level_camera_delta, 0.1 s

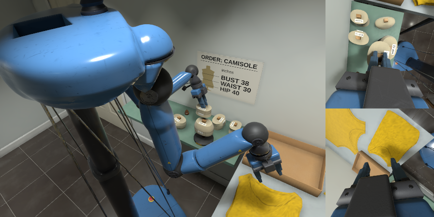R 324 671 420, 37 93 -5, -93 36 -11, 62. L 178 735 950, 30 93 -23, -61 0 -79, 15. Base. Camera 1778, -6 61 79, 99 10 0

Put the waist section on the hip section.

R500500499500500500500 L496499466500501500491 B500500500
